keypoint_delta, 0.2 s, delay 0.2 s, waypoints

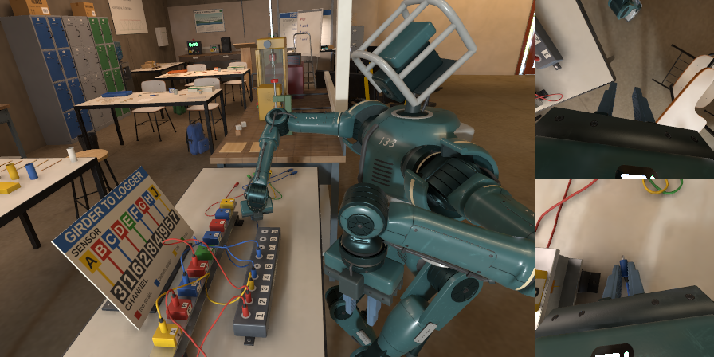R -87 656 1067, -11 78 61, 98 -1 19, 13. L 131 447 405, 6 100 7, 74 0 -67, 29. Base. Camera 672, -3 42 91, 100 6 0

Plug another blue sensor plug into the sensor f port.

R500450480513500502489500497 L500500501499500498500500499 B500500500
